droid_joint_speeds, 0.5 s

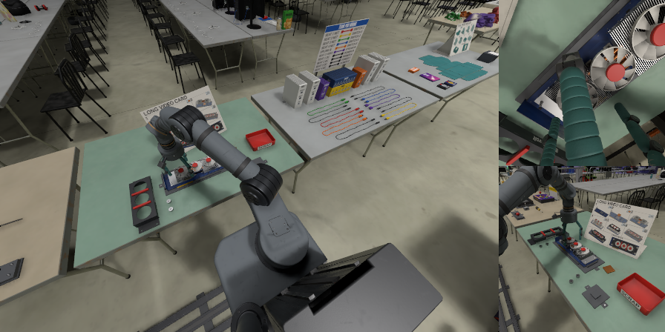R joints 6 -35 60 66 -17 64 11, 630 212 60, -1 0 -100, 0 -100 0, 120. Torso joints 774. Base. Camera 5 135 799, 53 -28 -81, -46 -89 0

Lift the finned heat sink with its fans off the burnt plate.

[0.00, 0.00, 0.11, -0.01, 0.04, -0.12, 0.03, 0.06, 0.000, 0.000, 0.000, 0.000]
